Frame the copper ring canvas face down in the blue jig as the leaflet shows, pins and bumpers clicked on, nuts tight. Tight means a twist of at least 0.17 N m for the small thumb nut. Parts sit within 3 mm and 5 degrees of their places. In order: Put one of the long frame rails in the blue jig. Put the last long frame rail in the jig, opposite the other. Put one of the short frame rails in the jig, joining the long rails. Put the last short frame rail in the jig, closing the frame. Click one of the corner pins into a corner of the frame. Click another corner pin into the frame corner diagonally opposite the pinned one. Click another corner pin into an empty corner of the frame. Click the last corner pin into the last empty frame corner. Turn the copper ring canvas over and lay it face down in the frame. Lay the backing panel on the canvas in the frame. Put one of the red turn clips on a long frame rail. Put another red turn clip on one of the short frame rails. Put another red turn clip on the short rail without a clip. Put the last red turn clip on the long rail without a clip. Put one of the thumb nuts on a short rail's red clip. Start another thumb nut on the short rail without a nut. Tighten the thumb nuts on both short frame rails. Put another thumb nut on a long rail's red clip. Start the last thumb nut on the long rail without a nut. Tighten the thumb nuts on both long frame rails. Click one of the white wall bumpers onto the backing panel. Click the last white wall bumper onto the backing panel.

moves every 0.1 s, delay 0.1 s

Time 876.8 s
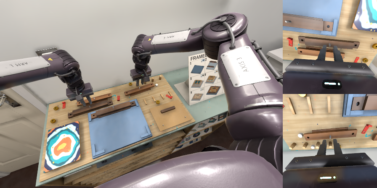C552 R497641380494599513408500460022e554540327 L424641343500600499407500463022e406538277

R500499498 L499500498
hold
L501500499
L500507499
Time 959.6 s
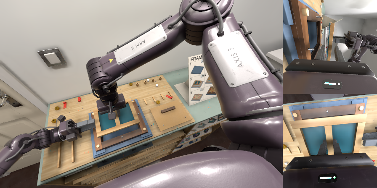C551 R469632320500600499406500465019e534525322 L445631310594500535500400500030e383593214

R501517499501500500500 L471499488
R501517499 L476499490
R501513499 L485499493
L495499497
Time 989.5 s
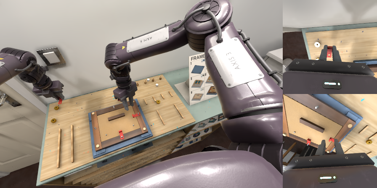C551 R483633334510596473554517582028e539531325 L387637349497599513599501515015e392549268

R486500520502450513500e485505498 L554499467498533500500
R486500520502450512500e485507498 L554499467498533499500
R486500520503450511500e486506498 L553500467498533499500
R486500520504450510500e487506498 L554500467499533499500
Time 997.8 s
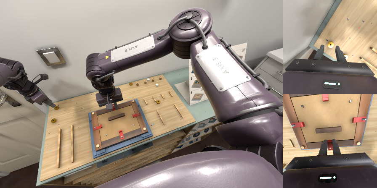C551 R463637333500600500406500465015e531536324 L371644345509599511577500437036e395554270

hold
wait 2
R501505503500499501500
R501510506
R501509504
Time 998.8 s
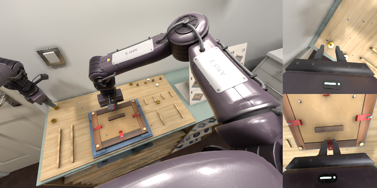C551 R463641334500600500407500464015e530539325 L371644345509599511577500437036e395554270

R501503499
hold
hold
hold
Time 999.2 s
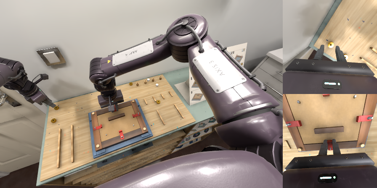C551 R463643334500600500407500464015e530539325 L371644345509599511577500437036e395554270

R502499500
R502500500 L503500497
R502506499 L503507497
R501511499 L504514497
R501508499 L504517497
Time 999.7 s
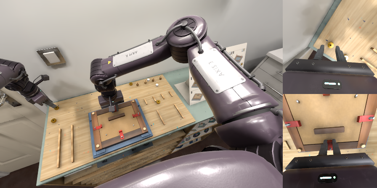C551 R463644334500600500407500464015e530540325 L371647345509599511578500437036e395554270

L504515497
L503513497
L503511498
L502506497
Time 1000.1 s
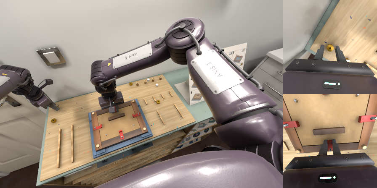C551 R463646334500600500407500464015e529541325 L372654345509599511577500437036e397559271

L502501497
hold
R502500499500500500513 L502499498500500500464
hold
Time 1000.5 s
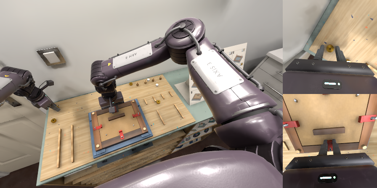C551 R463646334500600500407500464015e529541325 L372655345509599511577500437036e397560272

hold
hold
R501499500 L503498496
hold
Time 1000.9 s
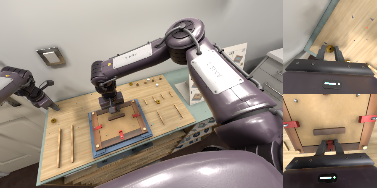C551 R464646334500600500407500464028e529541325 L372655345509599511577500437025e398560272

L502498497
hold
hold
hold
hold
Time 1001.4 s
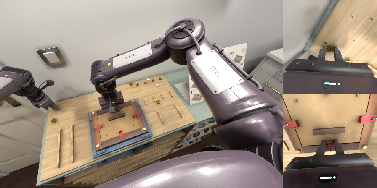C551 R463646334500600500407500464028e529541325 L372655345509599511577500437024e397560272

hold
L503498496
L504498495
hold
hold
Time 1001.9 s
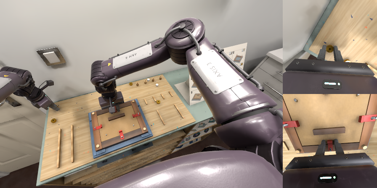C551 R463646334500600500407500464028e529541325 L372655345509599511577500437024e396560271

hold
R502486499 L502485497
R504473500500499500500 L502472497e496482498
R514470503500498500500 L503465496
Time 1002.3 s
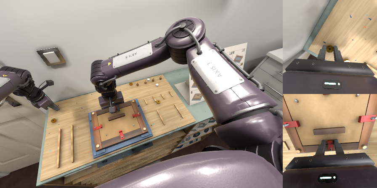C551 R464644334500600500407500464028e530540325 L373653344509599511577500437024e395558270

R527475507500496500500 L505463496
R542485514500494500500 L512464497
R554495519500492500500 L521469496
R558500520499491500500e544491500 L537479494
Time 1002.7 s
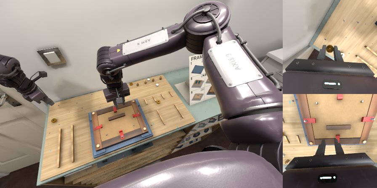C551 R474633338500600500409500458028e542533326 L375637344509599511577500437024e392548267

R558500519500492500500 L550488492
R558499519500492500500 L556495491
R558499519500491500500e545506494 L558498491
R557499519500491499500e544512493 L559499492e504499505
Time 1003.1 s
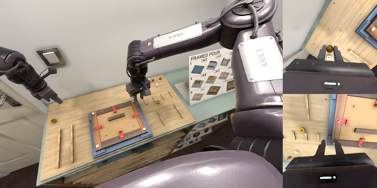C551 R499634347499600500415499447028e563530325 L393631341509599511578500437024e387544261

R555500519500492499500e539514491 L559499492e506499510
R546500516500494500500 L559500492e510500512
R533500510500495500500 L558500491e512502514
R517499505 L558499491
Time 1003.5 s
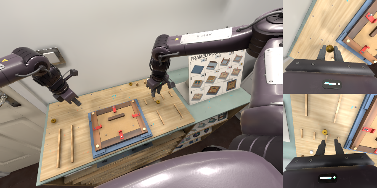C551 R522634355499600500422499437028e581534320 L419631338509599511578500437024e388544263

L557500491
L556500492
L557499492
L558499491e528501523
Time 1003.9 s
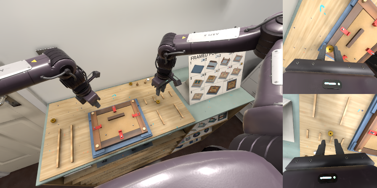C551 R526633357500600500424499435028e584534319 L444631335509599511578500437024e395545270

L558499492e533491523
L558499491e536491522
L557499491e536500520
L555499491e540502519
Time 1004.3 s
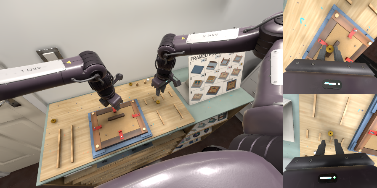C551 R526634357500600500424500435028e583534319 L467632332509599511577500437024e408543280

L552500492
L539503494
L524506495
L511504497
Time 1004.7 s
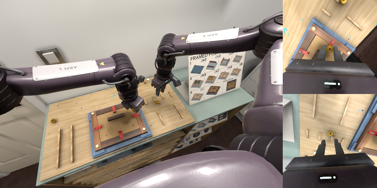C551 R526634357500600500424500435028e583534319 L492632329509599511578500437024e424545287

hold
hold
hold
hold
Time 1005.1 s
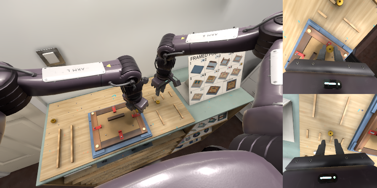C551 R526634357500600500424500435028e583534319 L495634329509599511578500437024e426546287

hold
L498499499
R498498498 L497500500
L497500499
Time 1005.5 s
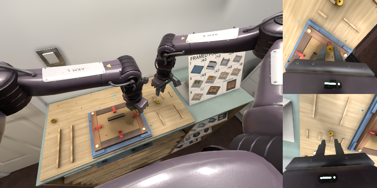C551 R526634357500600500424499435028e583534319 L495634329509599511577500437024e426546287

hold
hold
R500499498
L500501499
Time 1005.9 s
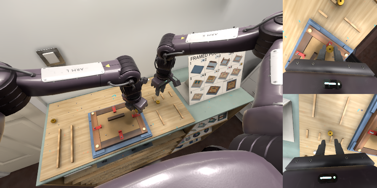C551 R525634357500600500424500435028e583534319 L494634329509599511577500437024e426546287

L500509500
L500517500
L500518499
L500513499
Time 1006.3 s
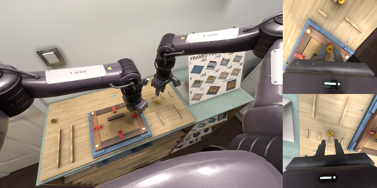C551 R525634357500600500424500435028e583534319 L495638329509599511577500437024e426548288

L499507499
L499501498
hold
hold
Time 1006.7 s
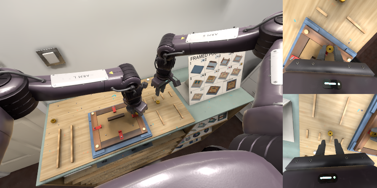C551 R525634357500600500424500435028e583534319 L495642329509599511577500437024e427550288

L500502499
L500505499500500500510
L499504498500500500504
hold
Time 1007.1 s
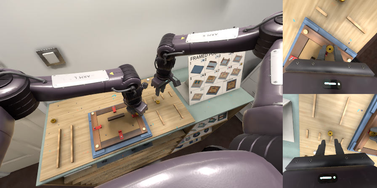C551 R525634357500600500424500435028e583534319 L495643330509599511577500437024e427551288

hold
hold
hold
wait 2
R494499494501490500500 L499486499
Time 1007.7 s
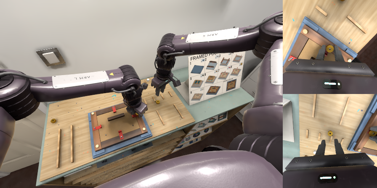C551 R525634357500600500424500435028e583534319 L495644329509599511577500437028e427551288

R488500488501478500500 L496473499500500500508
R482500482500468499500 L483473497499500500500
R477500479500461499500 L466480496499500501500e475484491
R474500477500457500500e486500506 L451489496499500501500
